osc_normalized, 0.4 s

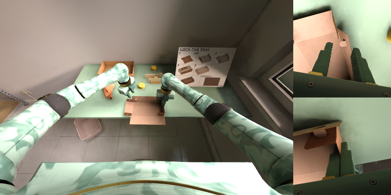R 498 -118 795, -17 2 -99, -2 -100 -1, 0. L 535 106 868, 11 -11 -99, 88 -45 15, 33. Base. Head 0 54. Camera 129 0 1393, 58 0 -81, 0 -100 0

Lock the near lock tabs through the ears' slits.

[0.000, 0.000, 0.000, 0.000, 0.000, 0.000, 1.00, 0.044, -0.095, -0.059, -0.159, 0.159, 0.366, 0.40, 0.000, 0.000, 0.000, 0.000, 0.000]
